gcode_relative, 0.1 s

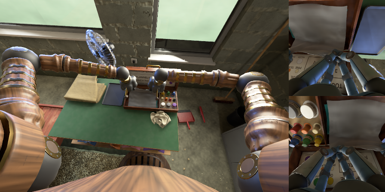R 648 -43 965, 34 7 -94, 65 71 29, 0, tips 0 -9 181, 12 -2 181, -2 10 181, -14 3 182. L 648 145 960, 33 -7 -94, -65 71 -28, 0, tips 0 10 181, 12 5 184, 1 -8 183, -10 -1 183. Camera 105 3 1708, 53 4 -85, 7 -100 0

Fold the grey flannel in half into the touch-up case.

T1 G91 G1 X-1.5 Y0.3 Z-0.9
T2 G91 G1 X-1.6 Y0.0 Z-0.9 A0.2 B-0.1 C0.0 S0.0
